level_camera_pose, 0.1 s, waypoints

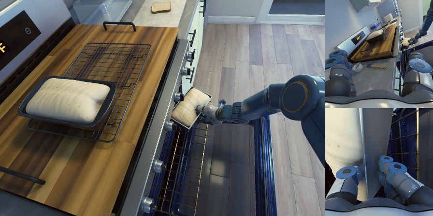R 104 738 462, -59 69 43, 55 73 -40, 5, tips 0 -22 114, 15 6 119, -16 6 119. L -166 251 -280, -9 7 99, 91 41 6, 115, tips 0 72 116, 15 -71 117, -15 -71 117. Camera 827, -10 81 58, 99 12 0
R526685365441569543555573460005t500500500i500500500m500500500 L458563180491507599591541506115t500500500i500500500m500500500

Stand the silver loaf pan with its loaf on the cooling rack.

R538667357435567536559574468001t500517489i500484489m500484489 L459563180491507599591541506115
